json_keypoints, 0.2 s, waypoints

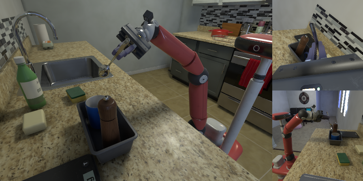R 567 9 1164, 83 52 -21, 51 -55 66, 9. Camera 724 410 1279, -42 -76 -49, -88 48 0
{"arm": {"points": [466.8, -53.5, 1189.0, 559.3, 16.4, 1154.8, 573.8, 0.7, 1173.8]}}

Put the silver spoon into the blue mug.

{"arm": {"points": [490.1, -67.4, 1174.8, 584.3, 4.8, 1154.7, 595.0, -9.2, 1164.3]}}
